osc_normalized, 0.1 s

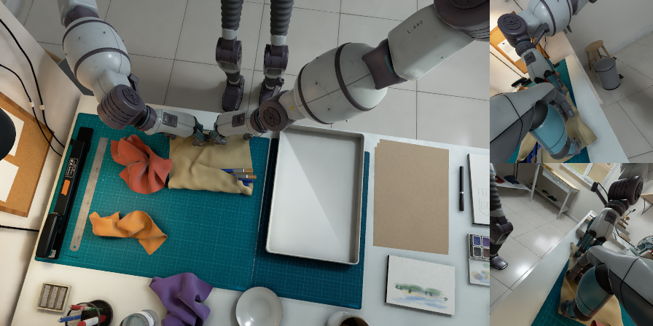R 561 -147 24, 0 0 -100, -6 100 0, 47, tips 21 25 154, 30 92 155, 5 91 154. L 540 2 26, 0 0 -100, -13 99 0, 47, tips 21 -24 153, 30 -91 154, 6 -91 154. Base. Camera 924 78 1038, -29 -3 -96, -14 99 1

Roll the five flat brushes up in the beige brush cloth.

[-0.002, 0.004, -0.001, 0.000, 0.000, 0.000, 0.39, 0.000, 0.026, 0.000, 0.000, -0.014, 0.000, 0.000, 0.000, 0.000, 0.000, -0.005, -0.001, 0.000, 0.000, 0.000, 0.33, 0.006, -0.020, 0.000, 0.000, 0.013, 0.000, 0.000, 0.008, 0.000, 0.000, 0.000, 0.000]
